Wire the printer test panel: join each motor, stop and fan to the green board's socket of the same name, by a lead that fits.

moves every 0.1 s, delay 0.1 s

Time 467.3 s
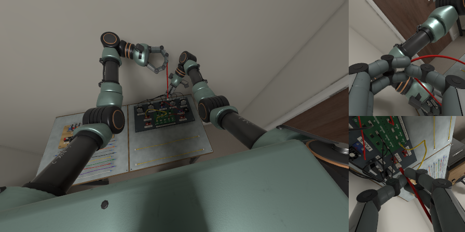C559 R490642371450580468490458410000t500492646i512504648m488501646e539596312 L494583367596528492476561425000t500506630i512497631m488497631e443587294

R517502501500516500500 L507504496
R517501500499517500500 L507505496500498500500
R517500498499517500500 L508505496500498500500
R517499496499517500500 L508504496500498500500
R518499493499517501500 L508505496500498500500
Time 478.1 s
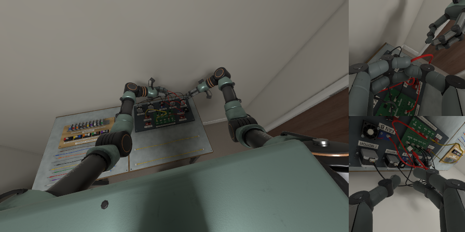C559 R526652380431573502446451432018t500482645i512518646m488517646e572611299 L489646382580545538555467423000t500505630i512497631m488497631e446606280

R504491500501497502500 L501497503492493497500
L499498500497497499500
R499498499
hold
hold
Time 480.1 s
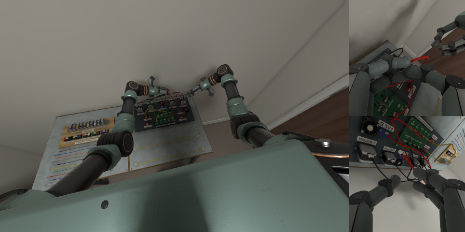C560 R528649380429571499451450429018t500482645i512518646m488517646e574609299 L489646383578547541561455434000t500505630i512497631m488497631e448606279

B475500500
hold
hold
hold
hold
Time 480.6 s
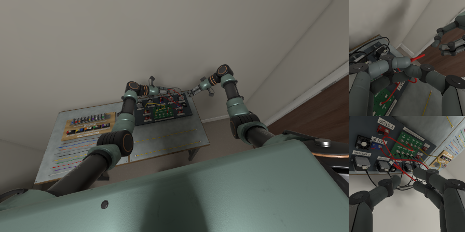C559 R527647382429571500451451428018t500482645i512518646m488517646e572610305 L489644386578547541561456434000t500505630i512497631m488497631e446605285

hold
hold
hold
hold
hold
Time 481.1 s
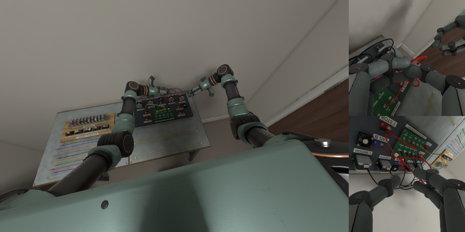C559 R528648380429571500451450429018t500482645i512518646m488517646e573610301 L489645384578547541561456434000t500505630i512497631m488497631e447606281

hold
hold
hold
hold
hold
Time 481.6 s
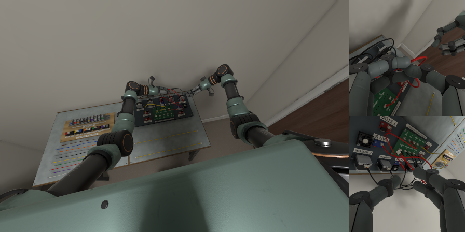C559 R528648380429571500451450429018t500482645i512518646m488517646e573609300 L489646384578547541561455434000t500505630i512497631m488497631e447606280

R500499498
hold
L499499499
hold
hold
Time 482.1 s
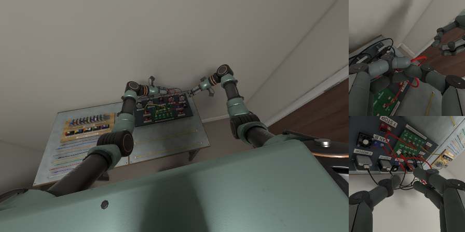C559 R528648380429571500451450429018t500482645i512518646m488517646e573610300 L489645384578547541561456434000t500505630i512497631m488497631e447606280

hold
R495505496499499495500t500497500i500502500m500503500
R490513496497499489500
R487516496497499486500
R487515495497499486500
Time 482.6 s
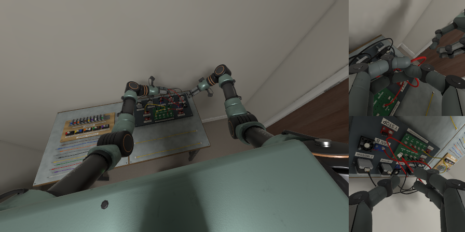C559 R526651380434575498448452429022t500480645i512519646m488518646e570610301 L489645384578547541561456434000t500505630i512497631m488497631e447606281

R489512495497498486500
R490510495497498486500
R491508495498499486500
R491507494498499486500
R492504496499499486500
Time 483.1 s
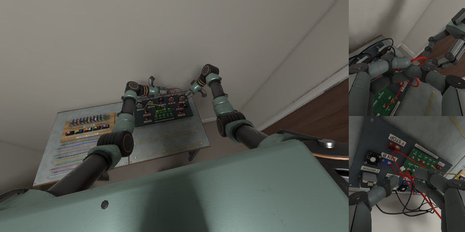C559 R521659378455589492439463430024t500479645i512519646m488520646e558610303 L489645384578547541561456434000t500505630i512497631m488497631e447606280

R492503496499500486500
R491502496499500485500
R490501497499500484500
R489499500499500484500
R489499502500500486500
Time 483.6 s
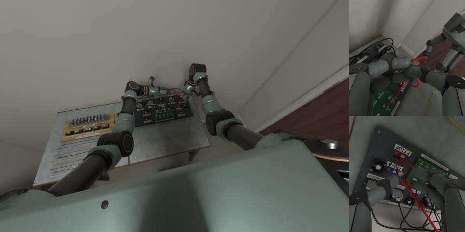C559 R518661376480597490432478430024t500479645i512520646m488520646e546607304 L489645384578547541561456434000t500505630i512497631m488497631e447606280

R490500504501499491500
R493502505
R495503505500500499500
R495503505
R495504505
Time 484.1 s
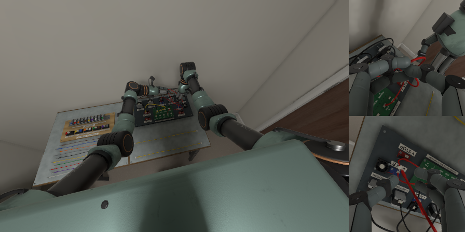C559 R514662379493599489430488430024t500479645i512520646m488520646e539601308 L489645384578547541561456434000t500505630i512497631m488497631e448606280

R495503505
R496501502
hold
hold
hold
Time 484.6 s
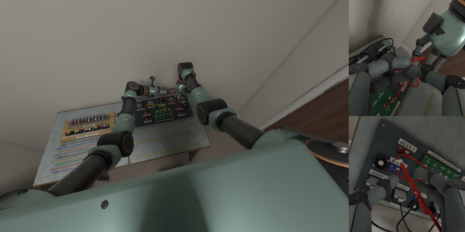C559 R512664381493599489430488430024t500479645i512520646m488520646e538597311 L489645384578547541561456434000t500505630i512497631m488497631e448606280

hold
hold
R502498498
hold
hold
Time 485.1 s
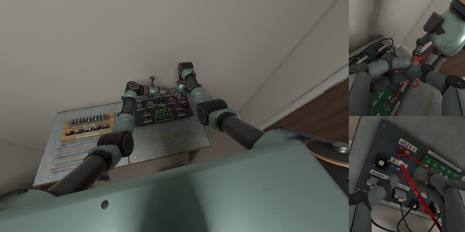C559 R512664381493599490430488430024t500479645i512520646m488520646e538598311 L489645384578547541561456434000t500505630i512497631m488497631e448606280

hold
R501499496
R502499494t500504500i500497500m500496500
Rt500505500i500496500m500495500
Rt500505500
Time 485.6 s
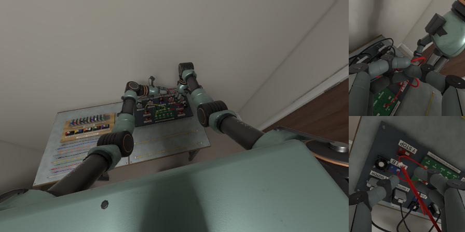C559 R513664380493599489430488430021t500480645i512519646m488518646e538599310 L489645384578547541561456434000t500505630i512497631m488497631e448606280

Rt500505500i500496500m500495500
Rt500505500i500496500m500495500
Rt500505500i500496500m500495500
Rt500505500i500496500m500495500
Rt500505500i500496500m500495500
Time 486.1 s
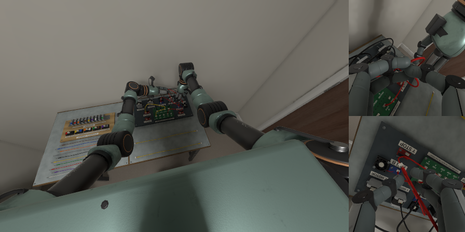C559 R513664380493599489430488430007t500488645i512513646m488511647e538599309 L489645384578547541561456434000t500505630i512497631m488497631e448606280

Rt500505500i500496500m500495500
Rt500505500i500496500m500495500
Ri500496500m500496500
Rt500505500i500496500m500495500
Rt500505500i500495500m500495500
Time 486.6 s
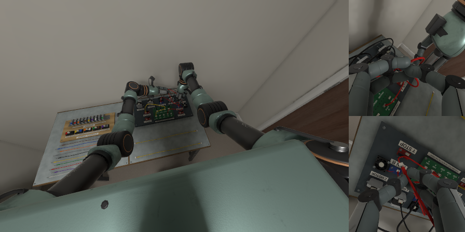C559 R513664380493599489430488430000t500494646i512508647m488505647e538599309 L489645384578547541561456434000t500505630i512497631m488497631e448606280

Ri500494500
Ri500497499m500497499
Rt500507497i500495498m500495498
Ri500494498m500494498
Ri500494498
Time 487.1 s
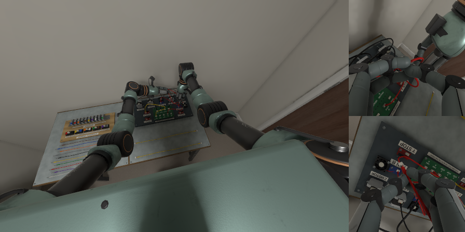C559 R513664380493599489430488430000t500495647i512508648m488503648e538599309 L489645384578547541561456434000t500505630i512497631m488497631e448606280

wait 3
Lt500488490i500510493m500510493
Lt500499496i500499497m500498497
Lt500513499i500486499m500485499
Lt500518501i500481500m500481500
Lt500520503i500479502m500480502
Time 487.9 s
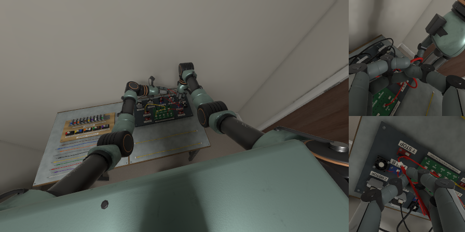C559 R513664380493599489430488430000t500495647i512507648m488503648e538599309 L489645384578547541561456434000t500506627i512495629m488495629e448606280

Lt500511502i500484501m500485501
Lt500504500i500495500m500495500
Lt500500499i500501500m500501500
Li500503500m500503500
Lt500499500
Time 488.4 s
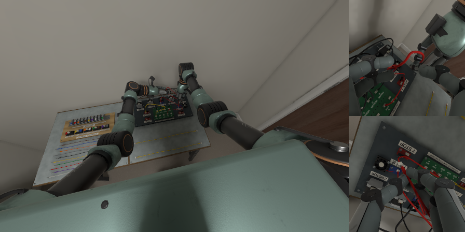C559 R513664380493599489430488430000t500495647i512507648m488503648e538599309 L489645384578547541561456434032t500525630i512475630m488475631e448606280

hold
hold
hold
L499498497
L496496496
R500497498 L492494494
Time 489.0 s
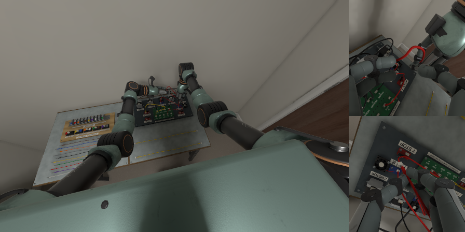C559 R513664380493599489430488430000t500495647i512507648m488503648e538599309 L489645383578547541561456434029t500524630i512477630m488477631e448606280

R500494498 L487491492
R500491498 L482488489
R500486498 L479486487
R500481498 L479486487
R500482498 L484489489
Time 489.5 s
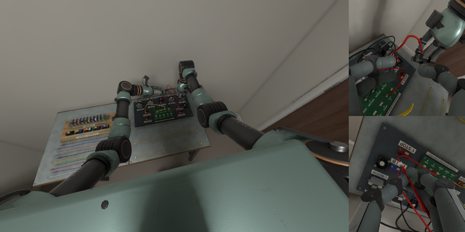C559 R513660380493599490430488430000t500495647i512507648m488503648e538600309 L481640379578547541561456434029t500524630i512477630m488477631e445610276

R500490498 L492494494
L498498498
hold
hold
hold
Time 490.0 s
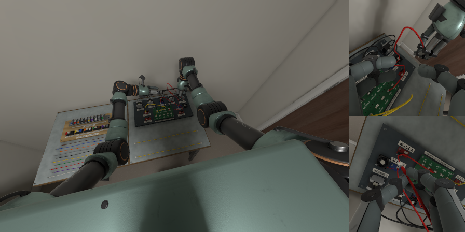C559 R513656380493599489430488430000t500495647i512507648m488503648e538600309 L478638377578547541561456434029t500524630i512477630m488477631e443612274

hold
L501498498
hold
R500499499 L501499499
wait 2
R500496498 L483498484504501507500
R500494498 L467497469507501513500
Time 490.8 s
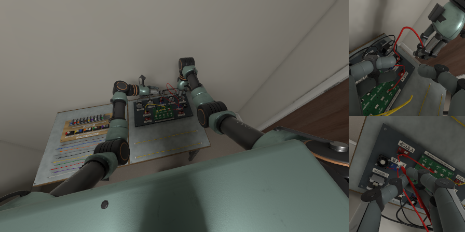C559 R512656380493599489430488430000t500495647i512507648m488503648e538600309 L478638377578547541561456434029t500524630i512477630m488477631e443612274

R500493498 L460497460508501516500
R500493497 L462496460508501516500
R500491498 L464496462507502516500
R500490499 L467497465507502515500
R500489500 L470497466507502514500
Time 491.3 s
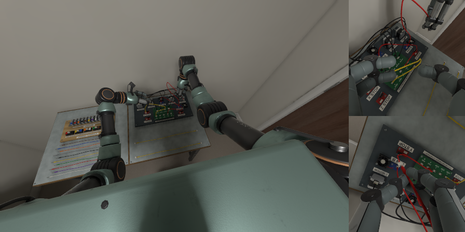C559 R513653380493599489430488430000t500495647i512507648m488503648e538600310 L460637360565560547568482429029t500524630i512477630m488477631e439622257

R501489499 L473497467506502513500
R500492498 L483496479504501509500
R500496498 L494498491
hold
hold
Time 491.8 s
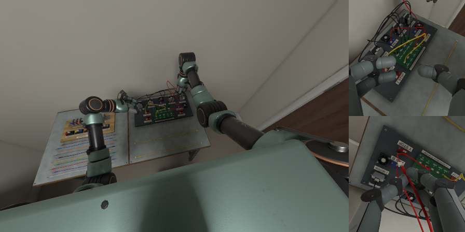C559 R512650381493599490430488430000t500495647i512507648m488503648e538599310 L449636348554567551568501427029t500524630i512477630m488477631e433626246

hold
hold
R501498498
hold
B500504500
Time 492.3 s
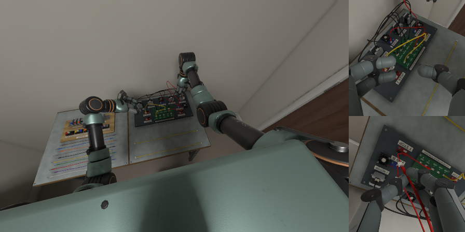C559 R512650380493599489430488430000t500495647i512507648m488503648e538599310 L448636348554567551568500427029t500524630i512477630m488477631e432626245

B501516499
B502530498
B503536498
B502529499
B501515500
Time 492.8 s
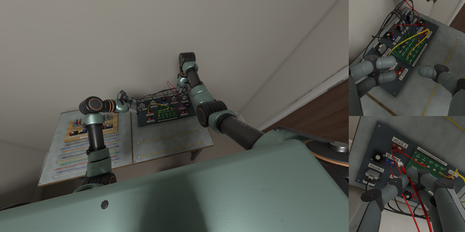C559 R512650380493599489430488430000t500495647i512507648m488503648e536599310 L448636348554567551568501427029t500524630i512477630m488477631e430626245

hold
hold
hold
hold
hold
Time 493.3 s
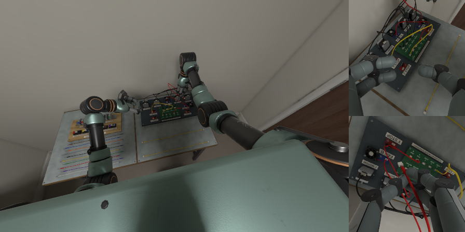C559 R513650381493599489430488430000t500495647i512507648m488503648e536599310 L449636348554567551568501427029t500524630i512477630m488477631e431626245

hold
hold
hold
hold
R503499499
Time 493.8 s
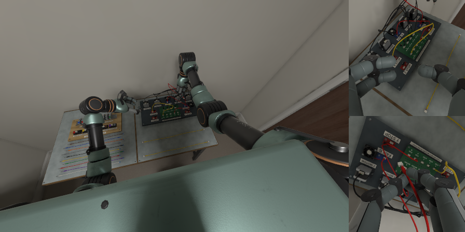C559 R513649381494599490430488430000t500495647i512507648m488503648e539599310 L449637348554567551568500427029t500524630i512477630m488477631e433626246

hold
hold
R499500498501501501500
R501508495503506504500
R503517492505511508500
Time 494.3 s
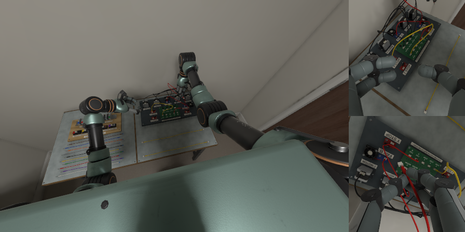C559 R512650380493599490429488430000t500495647i512507648m488503648e538599310 L449636348554567551568500427029t500524630i512477630m488477631e433626245

R504520488506514510500
R504517486507514511500
R504514484507514511500
R503511482507514512500
R502508479506513512500
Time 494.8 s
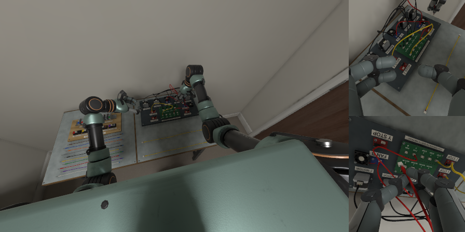C559 R513658375476597504418482446000t500495647i512507648m488503648e545614296 L448636348554567551568500427029t500524630i512477630m488477631e432626245

R502508477505513513500
R501517478505512513500 L500499499
R500528482505511512500
R499539488504510510500
R499544494503508507500
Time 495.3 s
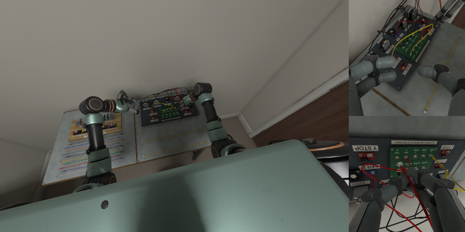C559 R513666366458589520413468463000t500495647i512507648m488503648e555625277 L448636348554567551568500427029t500524630i512477630m488477631e432626246

R498538502502506504500
R496526510502504503500
R493513517t500507497
R491504519
R490500519
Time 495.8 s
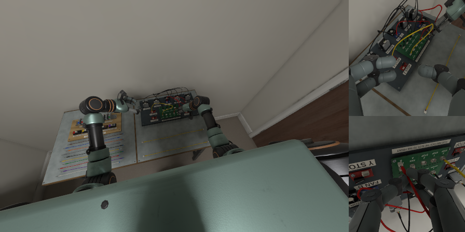C559 R511683369453584528413461470000t500495647i512507648m488503648e555626275 L448636348554567551568500427029t500524630i512477630m488477631e432626246

R492499515
R495499509
hold
hold
hold
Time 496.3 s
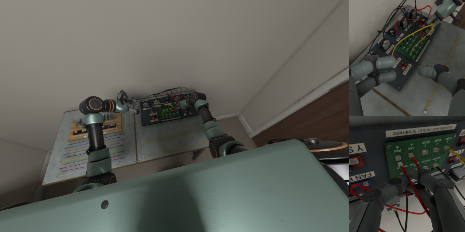C559 R508683375453584528413462470000t500495647i512507648m488503648e552623282 L448636348554567551568500427029t500524630i512477630m488477631e432626246

R499502498500502500500
R498506498500503500500
R498507498
R500505499
R500503499
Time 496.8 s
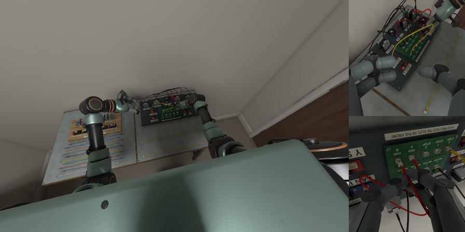C559 R508685375454584529412462472000t500495647i512507648m488503648e551623281 L448636348554567551568500427029t500524630i512477630m488477631e432626246

R501503499
hold
hold
hold
R501502499t500510495i500492496m500493496
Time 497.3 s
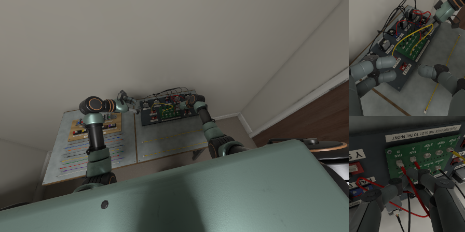C559 R508687375454584529412462472000t500496647i512507648m488503648e551623282 L448636348554567551568500427029t500524630i512477630m488477631e432626246

R502503500t500514493i500489495m500489495
R502504500t500518490i500485493m500486493
R502505499t500518490m500486493
R502506499
R502506498
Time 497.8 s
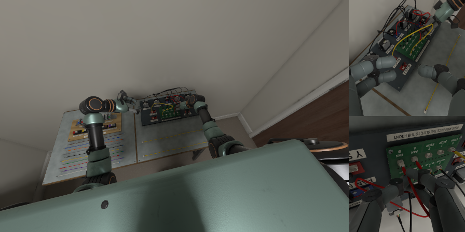C559 R508687376454584529412462472000t500498645i512507647m488502647e552623282 L448636348554567551568500427029t500524630i512477630m488477631e432626246

hold
R501505498
hold
hold
hold
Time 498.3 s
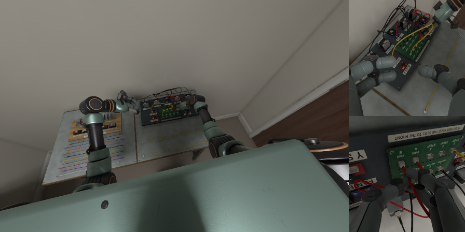C559 R508688376454584529412461472000t500498645i512507647m488502647e552623283 L448636349554567551568500427029t500524630i512477630m488477631e432626246

Ri500485493
R500505498
R499506498
hold
hold
hold
